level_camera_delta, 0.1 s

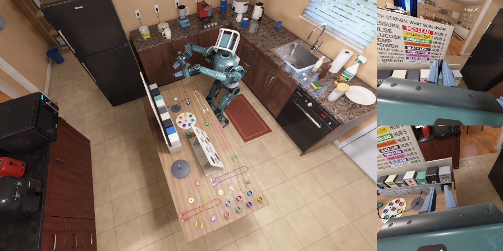R -246 1160 1510, -79 42 -45, -50 0 87, 21. L -196 1022 1211, -97 19 -11, -12 -1 99, 11. Base. Camera 1508, -7 84 53, 100 8 0

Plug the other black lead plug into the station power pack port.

R500500500500500500500 L500500500500500500489 B506514445
